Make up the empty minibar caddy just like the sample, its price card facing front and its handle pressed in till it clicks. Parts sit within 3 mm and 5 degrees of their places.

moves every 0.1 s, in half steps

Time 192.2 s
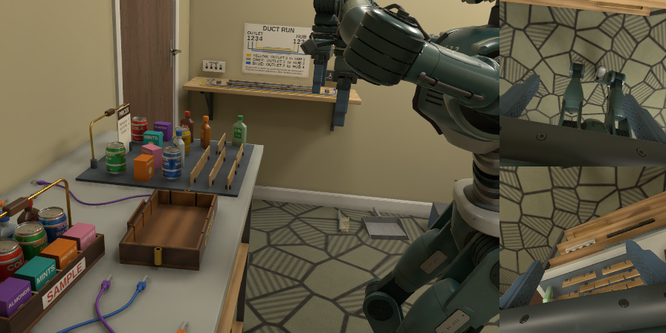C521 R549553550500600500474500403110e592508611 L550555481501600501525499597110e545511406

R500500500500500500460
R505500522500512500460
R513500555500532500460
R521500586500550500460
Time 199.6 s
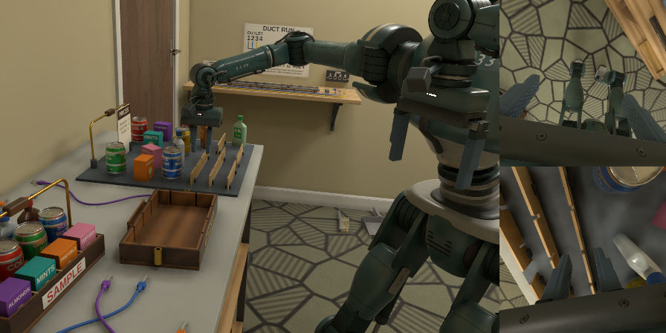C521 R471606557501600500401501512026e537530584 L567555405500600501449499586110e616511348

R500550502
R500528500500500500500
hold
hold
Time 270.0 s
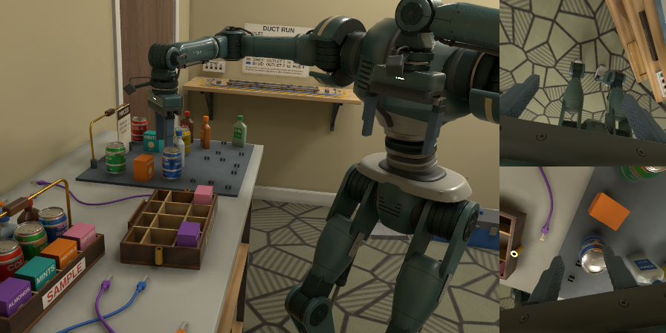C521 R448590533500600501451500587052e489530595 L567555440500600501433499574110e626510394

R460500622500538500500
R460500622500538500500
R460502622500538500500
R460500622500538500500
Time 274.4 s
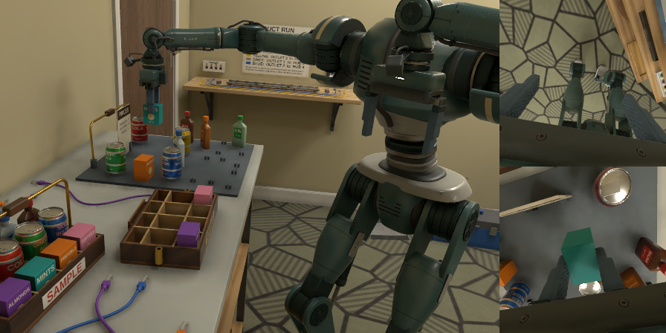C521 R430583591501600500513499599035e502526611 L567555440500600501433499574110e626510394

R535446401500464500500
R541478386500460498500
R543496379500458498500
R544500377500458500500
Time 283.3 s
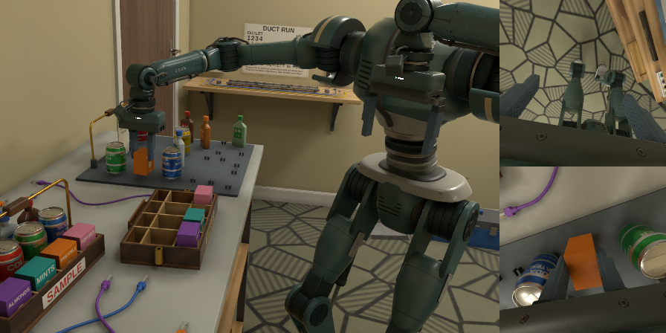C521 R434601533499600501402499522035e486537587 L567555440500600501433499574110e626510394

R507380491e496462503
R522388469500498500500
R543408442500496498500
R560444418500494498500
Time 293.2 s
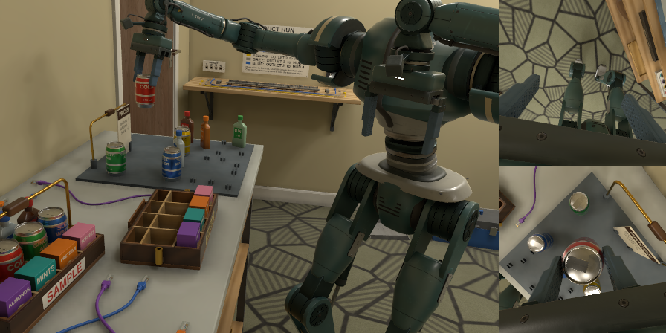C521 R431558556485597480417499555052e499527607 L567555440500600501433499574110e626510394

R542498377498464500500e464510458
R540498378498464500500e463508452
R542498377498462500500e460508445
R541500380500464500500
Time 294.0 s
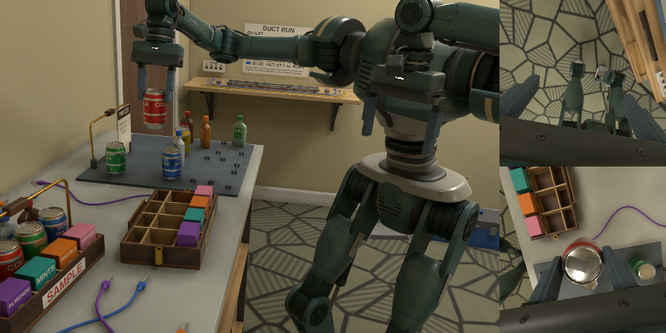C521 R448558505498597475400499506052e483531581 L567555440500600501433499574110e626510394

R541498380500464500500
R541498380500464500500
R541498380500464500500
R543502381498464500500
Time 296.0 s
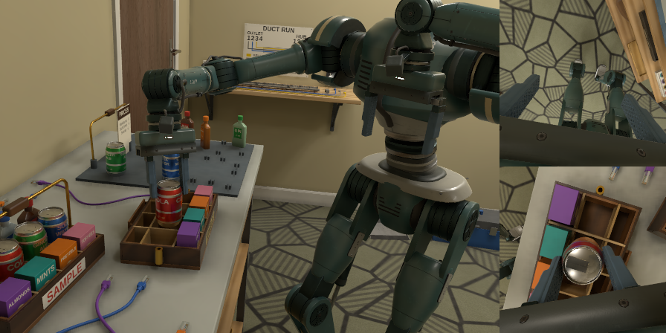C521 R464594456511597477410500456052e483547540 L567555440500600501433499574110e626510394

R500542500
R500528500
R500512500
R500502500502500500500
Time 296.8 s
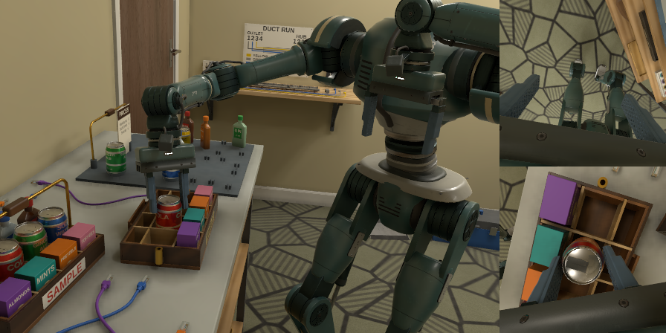C521 R464603456511597478410500456058e484549539 L567555440500600501433499574110e626510394

hold
hold
R500494500
R500466502
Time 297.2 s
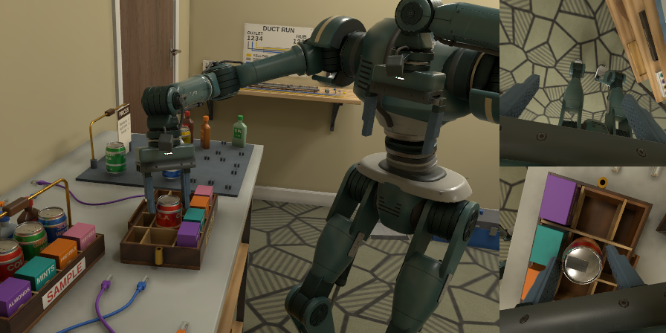C521 R464602456511597478410501456061e484549539 L567555440500600501433499574110e626510394

R499436506500502500506
R495426535502512500500
R489438568506520499500
R483466599510528501500
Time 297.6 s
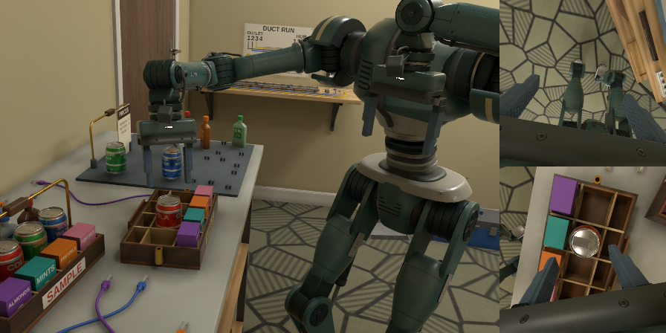C521 R463589463509597479407501463067e481544546 L567555440500600501433499574110e626510394

R481488613510534501500
R481502619512536498500
R481502619512536498500
R481502619512534500500
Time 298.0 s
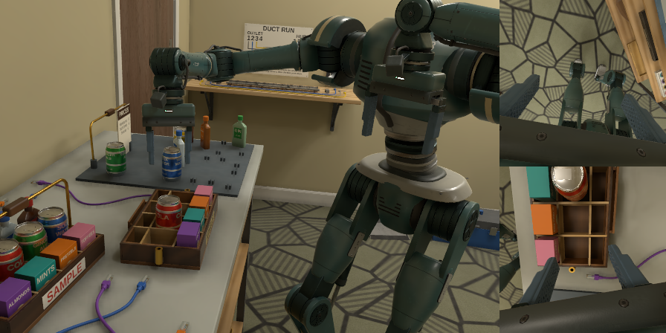C521 R459588488504599485401503488067e481542566 L567555440500600501433499574110e626510394

R481502619512534500500
R481502619512536498500
R481502619512536498500
R481502619512534500500
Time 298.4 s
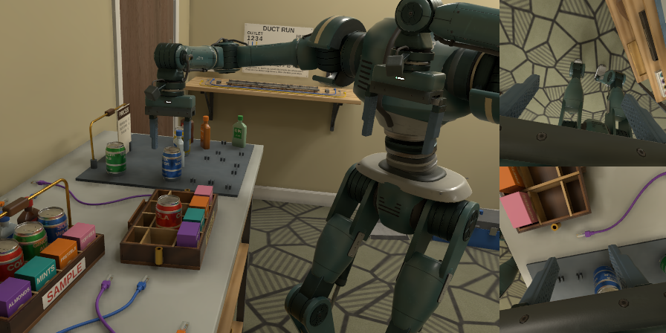C521 R456588513502600492401503514067e485538585 L567555440500600501433499574110e626510394

R483500613512534500500
R485500599510530501500
R488500576508522499500
R494502543504512499500
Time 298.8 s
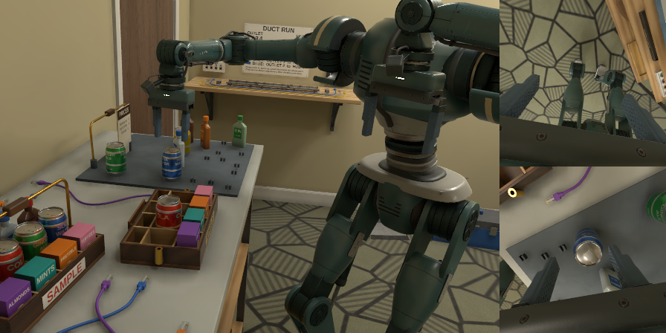C521 R453588533500600499406500534067e492534598 L567555440500600501433499574110e626510394

hold
hold
hold
hold
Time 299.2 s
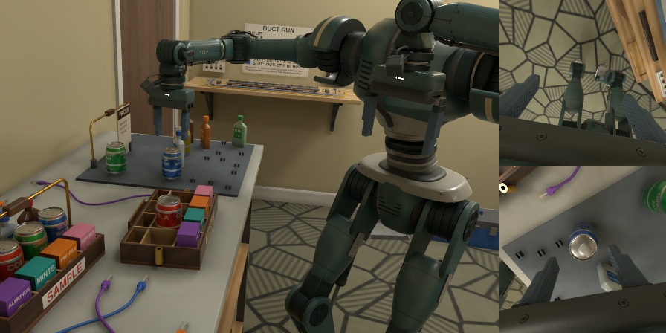C521 R453588535500600500407500536067e492534599 L567555440500600501433499574110e626510394

R500498502500492500500
R503498506500486500500
R503498506500488500500
hold
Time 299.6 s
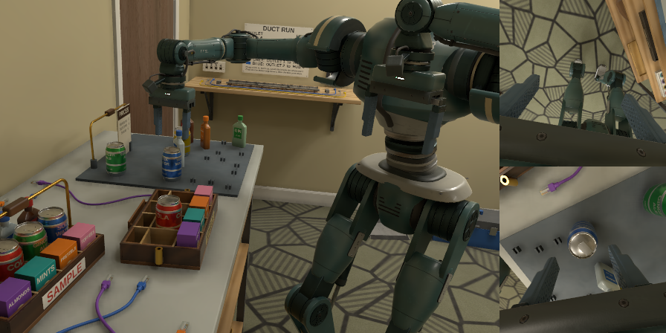C521 R453588536500600500405500530067e493533600 L567555440500600501433499574110e626510394

hold
R500534498
R500566500
R502576500502502500500
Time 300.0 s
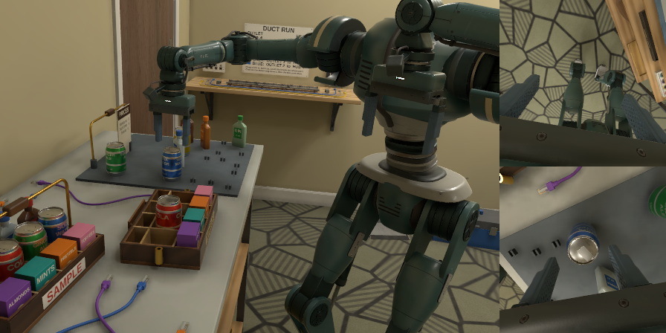C521 R453594536500600500404500529067e493535599 L567555440500600501433499574110e626510394

R500560500
R500536500
hold
hold
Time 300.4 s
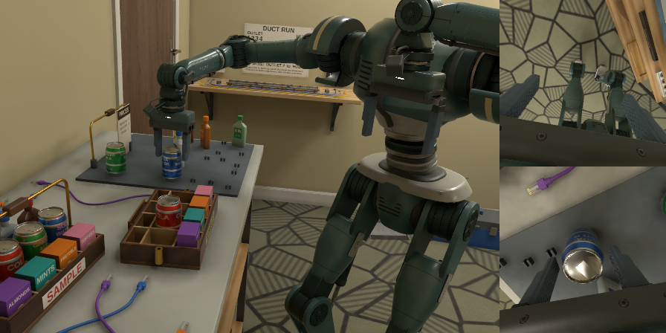C521 R453603536500600501405500530067e492537598 L567555440500600501433499574110e626510394

R500498500500500500495
hold
R500500500
R500500500500500500495
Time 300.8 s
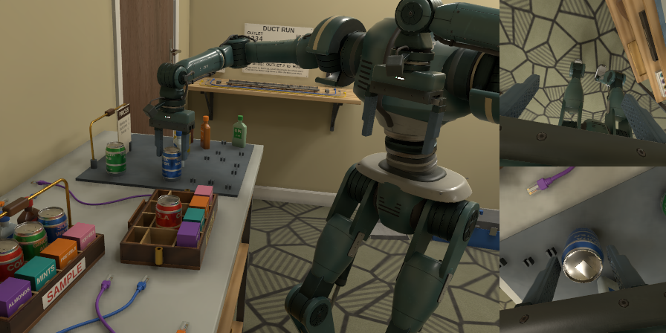C521 R453602536500600501405500530062e492536599 L567555440500600501433499574110e626510394

hold
R500500500500500500495
hold
R500500500500500500495
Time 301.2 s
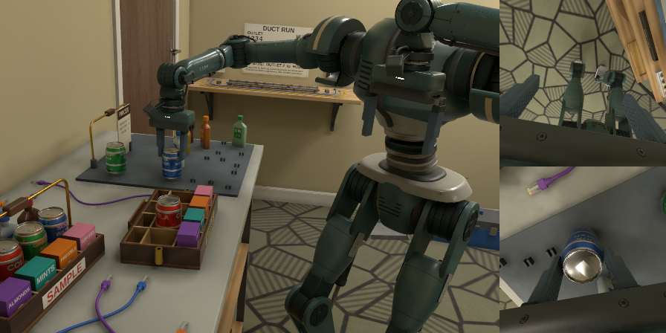C521 R453602536500600501405500530052e492536599 L567555440500600501433499574110e626510394

hold
hold
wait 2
R500464500
R502428498500502500500
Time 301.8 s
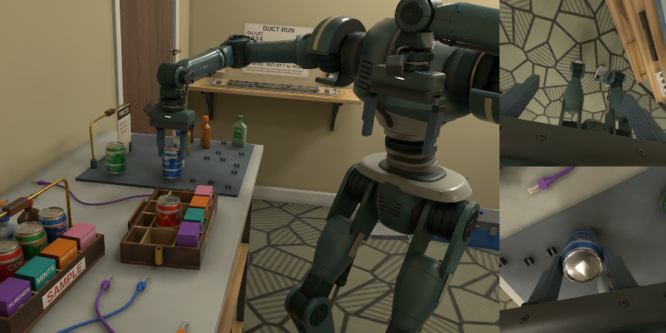C521 R453600536500600501405500530052e493536599 L567555440500600501433499574110e626510394

R506412483498518500500
R510422468500536500500e485488480
R512448454500550500500
R515476446500558500500
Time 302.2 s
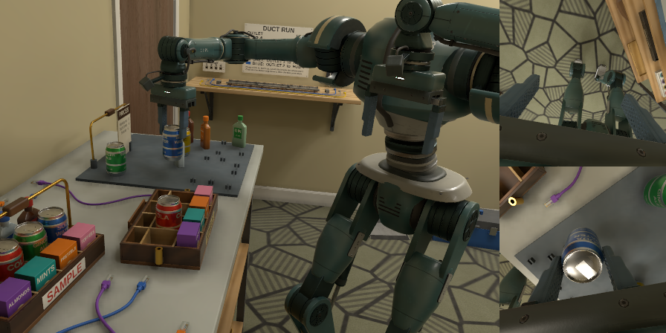C521 R455585530500600500414500551052e490534596 L567555440500600501433499574110e626510394

R517494443500562500500
R515498444500564500500
R515500446500564498500
R517500443498564500500
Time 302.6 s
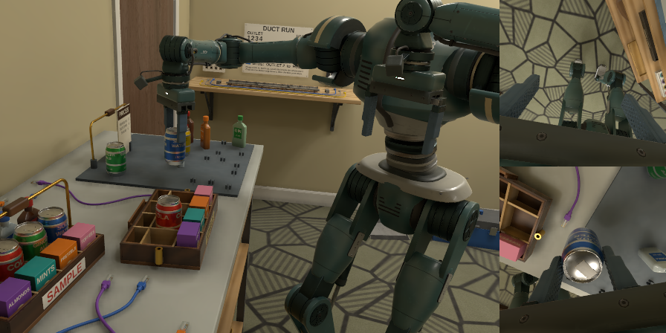C521 R458584519500600500445500583052e486537587 L567555440500600501433499574110e626510394

R517498443498564500500
R517498445500564500500
R515498446500564500500
R515498444500564500500
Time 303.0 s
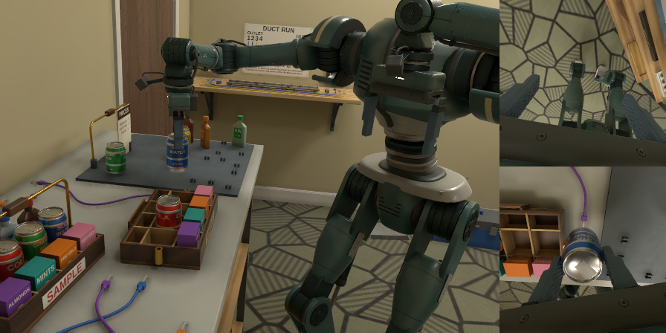C521 R461584507500600500487500599052e483539578 L567555440500600501433499574110e626510394

R515498444500564500500
R517500443500564500500
R517500445498562500500
R515502448498560500500
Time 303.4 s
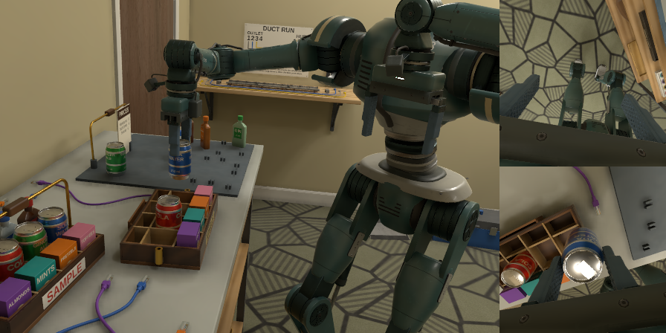C521 R464584495500600500532500595052e481542567 L567555440500600501433499574110e626510394

R511518458500550500500e497506462
R508532471500534500500
R504526485500518500500
hold
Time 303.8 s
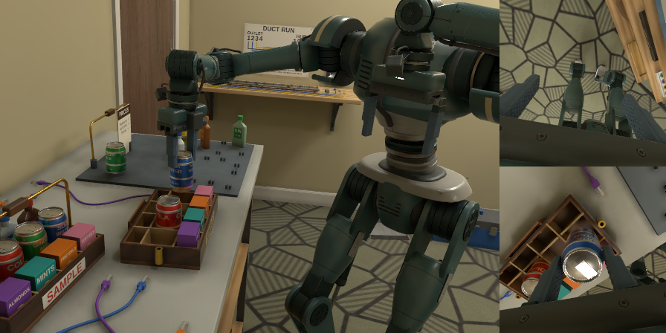C521 R466589488500600500556500583052e481544561 L567555440500600501433499574110e626510394

R500500500
hold
R500504500
R498534500
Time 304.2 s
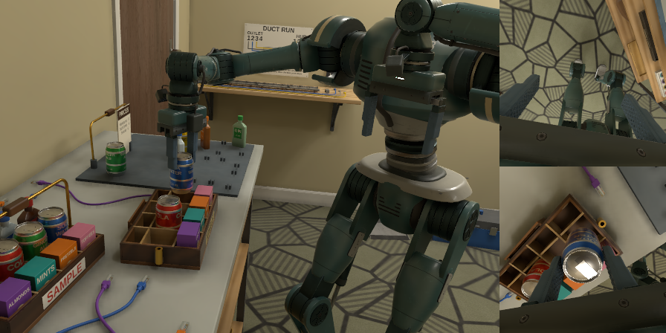C521 R466590488500600500556500583052e481544561 L567555440500600501433499574110e626510394

R498564498502500498500
R500568498
R500550498
R500526500
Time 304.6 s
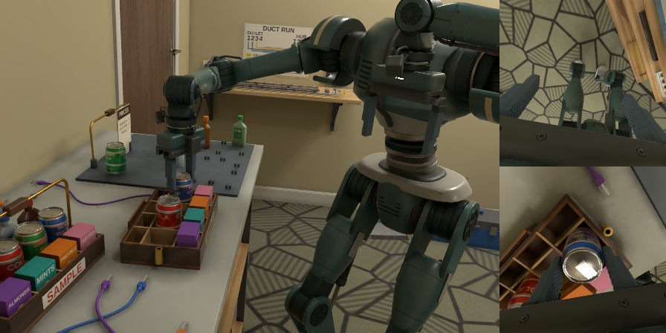C521 R466603488501600501557499582052e482549561 L567555440500600501433499574110e626510394

hold
hold
R500502500
R500504500500498500510
R500504500500500500509
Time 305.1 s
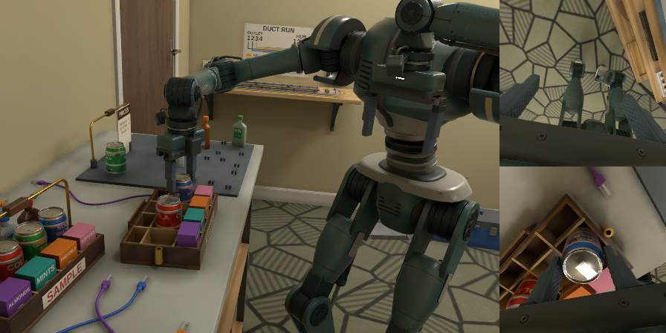C521 R466603488500600501556499583060e482549561 L567555440500600501433499574110e626510394

hold
R500498500500500500500
R500492500
R500458500
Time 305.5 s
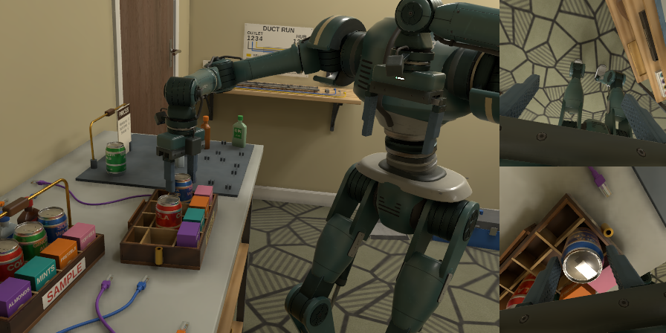C521 R466602488500600501556499583061e482549561 L567555440500600501433499574110e626510394

R493426507500496500506
R468424532500476500500
R438446563500454500500
R418472581500440500500
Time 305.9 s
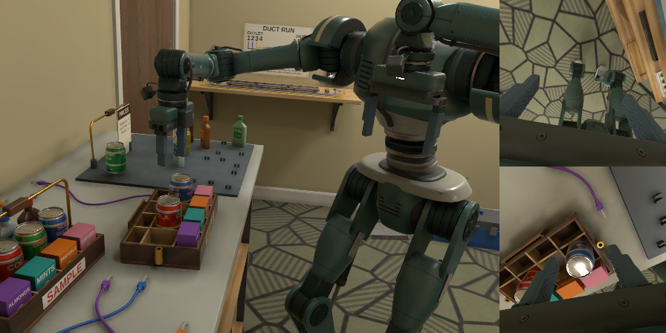C521 R457589497500600501537499593067e481543565 L567555440500600501433499574110e626510394

R411490586500434500500
R411500586500432500500
R409500589500432500500
R409500589500432500500
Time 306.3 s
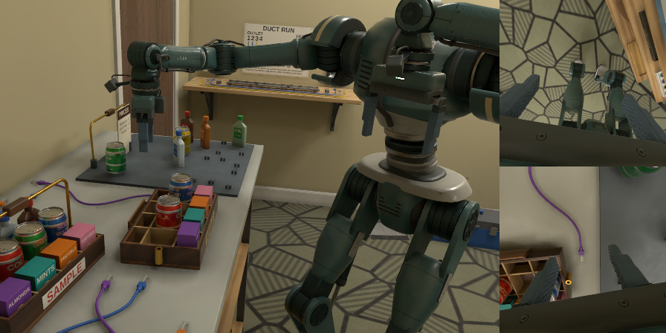C521 R439588515501600501490500599067e482539575 L567555440500600501433499574110e626510394

R409500589498430502500
R409500587498430502500
R411500586500432502500
R423502575500440502500
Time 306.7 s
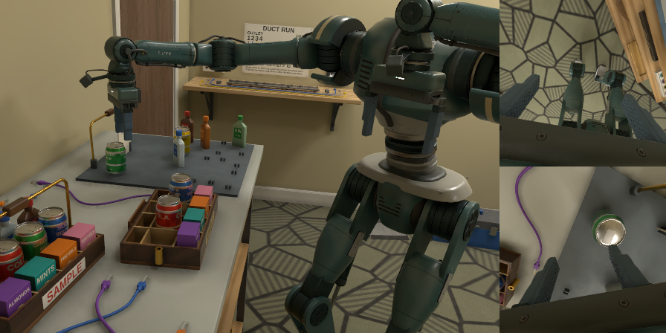C521 R420588534501600500445501583067e482537576 L567555440500600501433499574110e626510394

R437500561500452502500
R462500533500472502500
R485500512
hold
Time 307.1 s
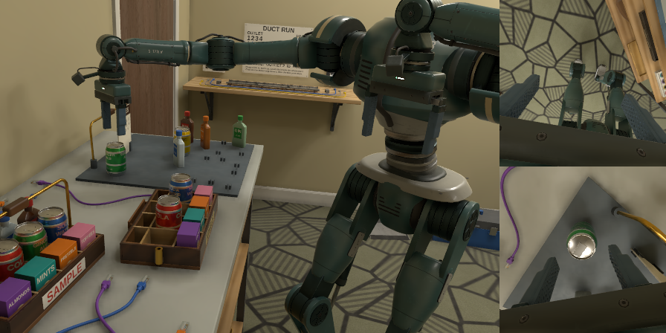C521 R414588540500600499431501573067e481536573 L567555440500600501433499574110e626510394

hold
hold
R502534498502498500500
R504566497
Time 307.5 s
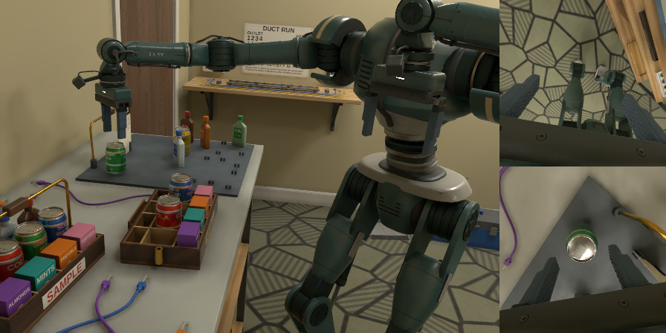C521 R414590540500600500431500572067e481536573 L567555440500600501433499574110e626510394

R504576497502500498500
R502560498
R500534498
R500512500
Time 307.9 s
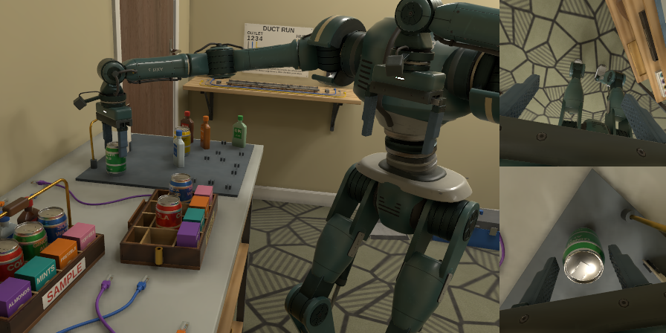C521 R414603540501600501431500572067e481541571 L567555440500600501433499574110e626510394

hold
R500500502500500502495
R500500500
hold
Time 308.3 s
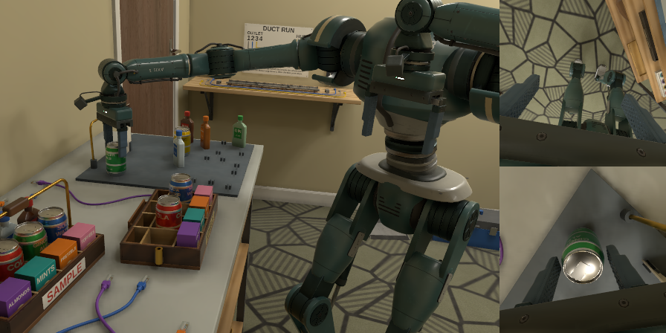C521 R414603540500600501431500572062e482541571 L567555440500600501433499574110e626510394

R500500498500500500495
hold
R500498500500500500495
hold
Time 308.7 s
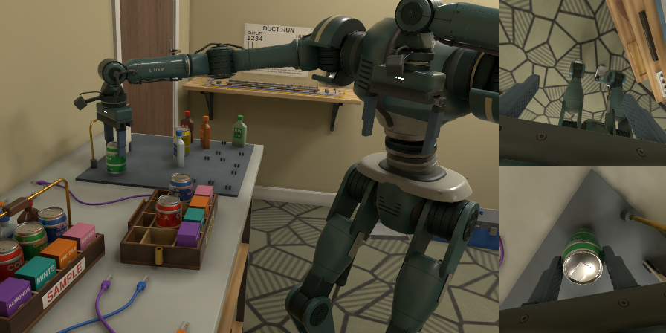C521 R414603540500600501431499572052e482541571 L567555440500600501433499574110e626510394

R500500500500500498495
R500500500
hold
hold
hold
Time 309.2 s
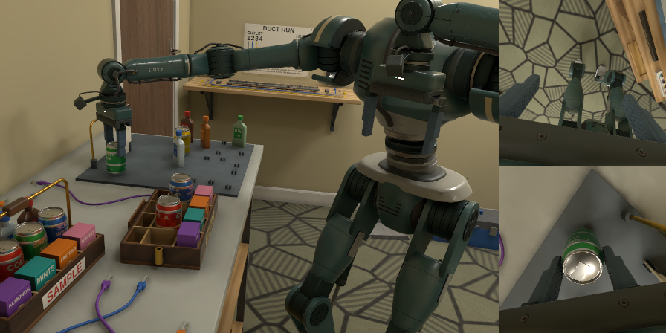C521 R414603540501600501431500572052e482541571 L567555440500600501433499574110e626510394

R500464500
R500424500
R503392496
R512384486
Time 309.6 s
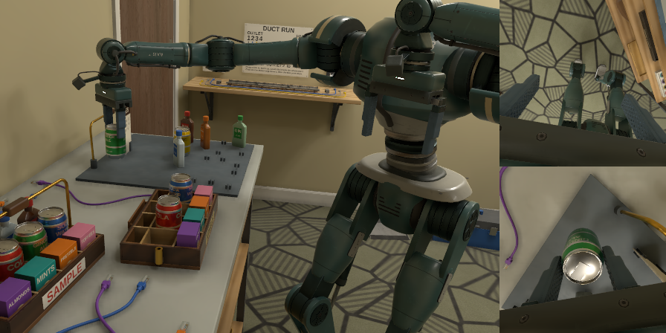C521 R415590539501600501431500572052e481536572 L567555440500600501433499574110e626510394

R533400459
R554428432
R567464412500502500500
R574486404
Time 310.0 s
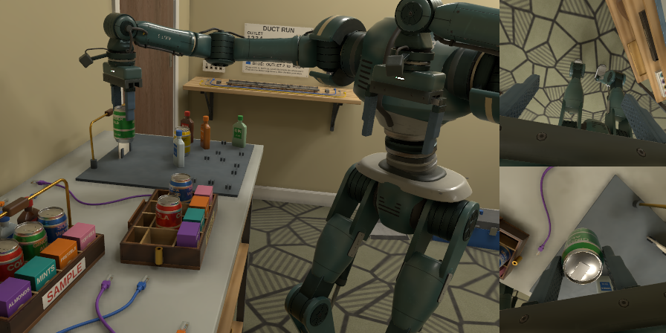C521 R426574524500600501432500573052e481532573 L567555440500600501433499574110e626510394

R577500399
R577500399500502500500
R577500399
R577498399498502500500
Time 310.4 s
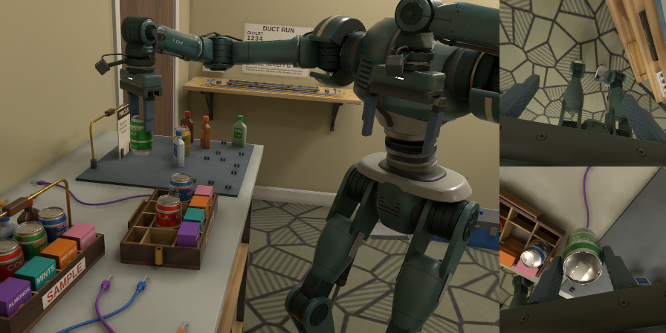C521 R440574506500600501432499574052e480535567 L567555440500600501433499574110e626510394

R577500399
R576500401e496500438
R576500401500502500500
R572502404
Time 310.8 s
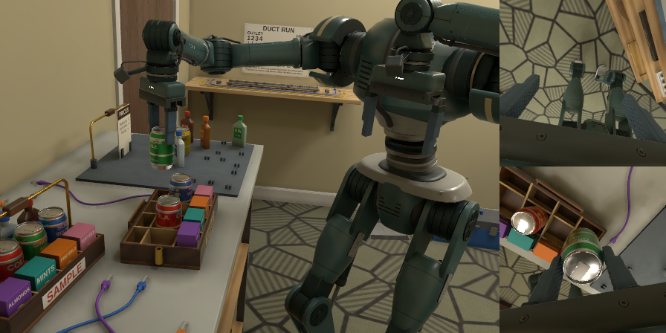C521 R458575482500600501433499575052e479535554 L567555440500600501433499574110e626510394

R557526424
R538552449
R519570475
R505568493
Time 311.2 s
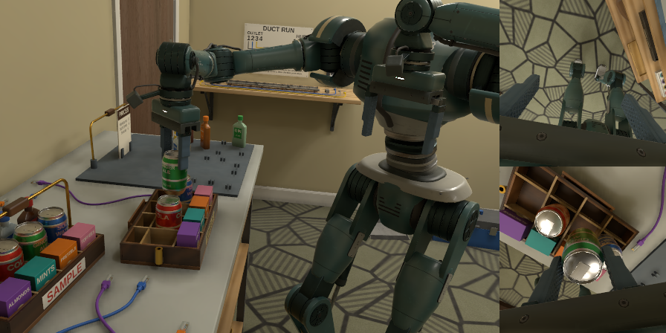C521 R465586473500600501434499575052e480540545 L567555440500600501433499574110e626510394

R500542500
R498516502
R500500500
hold
hold
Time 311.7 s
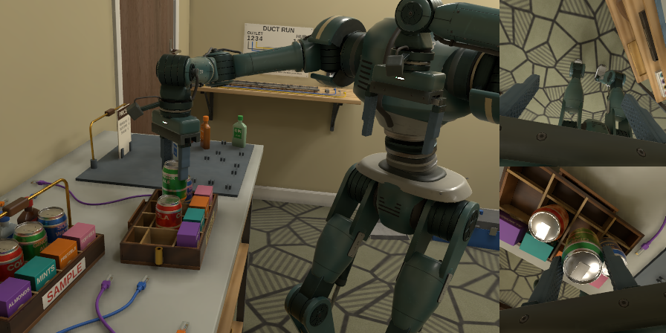C521 R465589473500600500434500575052e481542545 L567555440500600501433499574110e626510394

hold
R500520500
R502542500500502500500
R502556500
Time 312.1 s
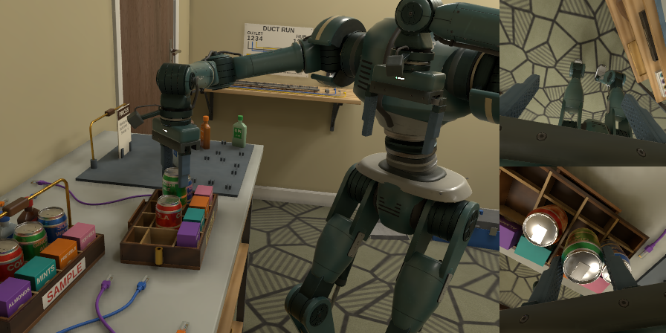C521 R465595473500600500434500575052e481544546 L567555440500600501433499574110e626510394

R502552500
R502540500
R502528500
R500514500
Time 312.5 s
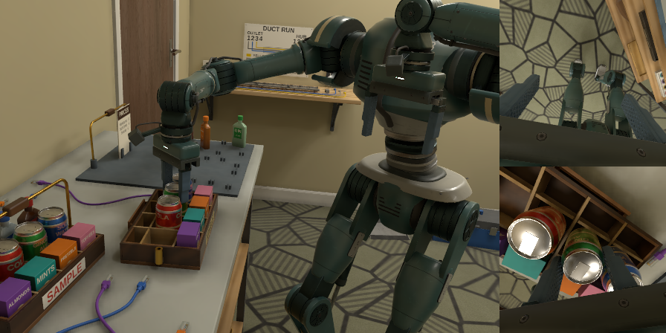C521 R465603473500600500434500575052e482548546 L567555440500600501433499574110e626510394

hold
hold
R500498502
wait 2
R500500500
R500504500
R500506500
